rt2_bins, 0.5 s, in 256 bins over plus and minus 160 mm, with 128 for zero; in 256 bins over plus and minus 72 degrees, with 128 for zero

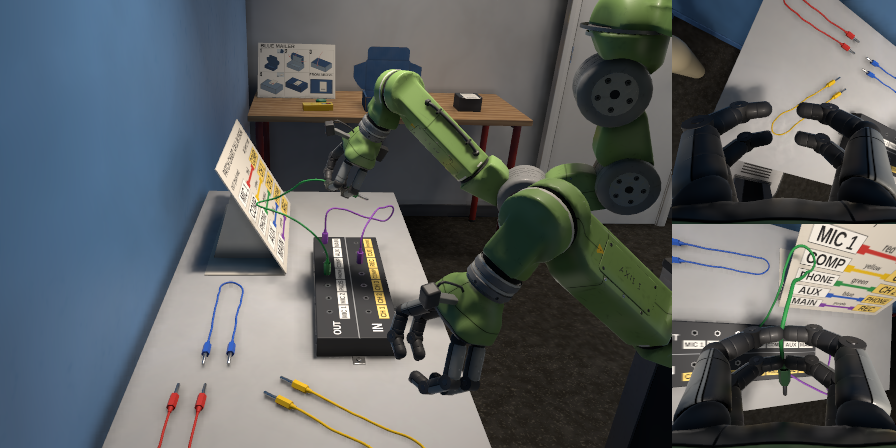R 533 -380 244, 46 -22 -86, 4 -96 27, 0, tips 18 -7 131, 18 7 131, -18 7 130, -18 -8 130. L 460 166 210, 49 -5 -87, 34 -91 25, 23, tips 18 20 130, 18 -20 130, -18 -20 131, -18 20 131. Base. Camera 605 718 678, -7 -90 -43, -100 6 3

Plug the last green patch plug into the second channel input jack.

0 146 209 127 125 103 107 255 128 125 131 128 133 132 128 133 131 128 122 132 128 128 128 128 128 128 207 128 128 128 128 128 128 128 128 128 128 128 128 128 128 128
